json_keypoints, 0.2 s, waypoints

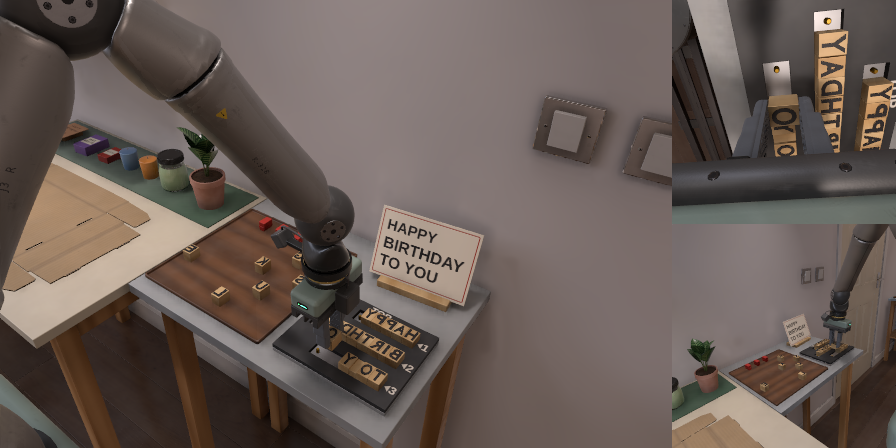R 476 -154 66, 8 0 -100, 100 0 8, 25. Base. Camera 15 -483 645, 68 48 -56, 58 -81 2
{"arm": {"points": [466.9, -154.5, 185.4, 453.6, -154.3, 64.1, 498.4, -154.5, 67.5]}, "base": [0.0, 0.0, 0.000]}

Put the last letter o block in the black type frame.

{"arm": {"points": [464.9, -164.3, 180.4, 464.5, -164.4, 60.0, 484.4, -164.5, 61.6]}, "base": [0.0, -0.2, 0.000]}
